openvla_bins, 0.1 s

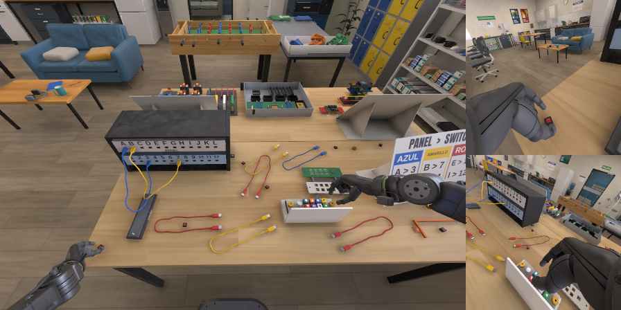R 319 130 570, -32 71 63, -33 -71 63, 12, tips 13 22 105, 13 57 106, 5 36 62, -8 34 56, -18 33 50. L -490 329 661, 20 20 96, 93 28 -25, 19, tips 13 -17 104, 13 -61 105, 5 -37 62, -8 -34 55, -18 -33 50. Base. Head 0 48. Camera 741, 0 -67 -74

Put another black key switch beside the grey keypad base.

128 128 128 128 128 128 38 128 128 128 128 128 128 128 128 128 128 128 128 128 128 128 128 120 119 128 128 128 58 128 128 128 128 128 128 128 128 128 128 128 128 128 128 128 128 128 128 128 128
